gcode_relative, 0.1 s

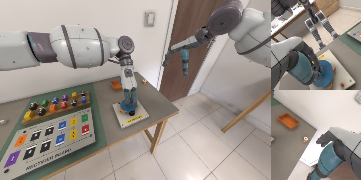R 628 -403 208, 0 0 -100, 98 18 0, 119, tips 21 -14 152, 30 130 154, 6 130 154. L 591 -112 95, 1 1 -100, 100 1 1, 22, tips 20 -36 153, 30 -78 154, 6 -78 153. Base. Head -20 39. Camera 256 -29 432, 73 -27 -63, -35 -94 0

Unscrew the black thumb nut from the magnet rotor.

T2 G91 G1 X-0.2 Y0.3 Z0.7 A-0.3 B0.1 C12.2 S7.0
T2 M100 (thumb) 1.0 0.2 0.6
T2 M100 (middle) -0.1 1.1 0.3
